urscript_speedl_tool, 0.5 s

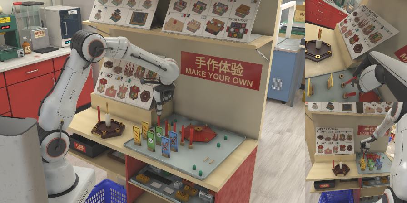R 30 683 1474, -1 100 0, -12 0 99, 0, tips 21 52 176, 23 80 178, 9 62 94, -14 58 83, -30 57 75. Base. Camera 831, 0 39 92, 100 0 0

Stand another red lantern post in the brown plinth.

speedl(in_tool([0.011, 0.007, -0.011, 0.00, 0.00, -0.03]), a=5)
rq_move(255)
set_thumb([0.000, 0.000, 0.000])
set_index([0.000, 0.000, 0.000])
set_middle([0.000, 0.004, -0.005])
set_ring([-0.002, 0.002, -0.004])
set_little([-0.002, 0.003, -0.003])
set_base([0.000, 0.000, 0.000])
